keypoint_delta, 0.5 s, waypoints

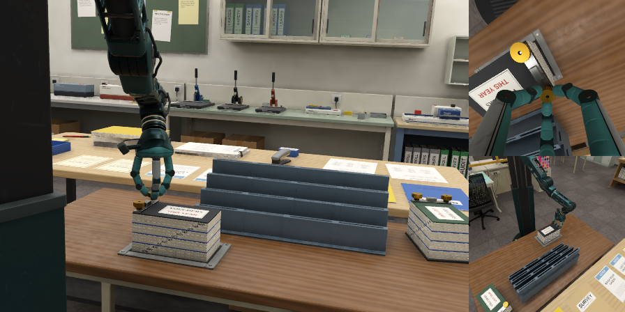R -189 330 1175, 0 100 -1, -28 1 96, 21, tips 0 -17 152, 17 10 152, -16 9 152. Base. Camera 461, 1 19 98, 100 -4 0

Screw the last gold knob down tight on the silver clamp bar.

R502500499468500519527500479t500510495i488491494m511490494 B499500500
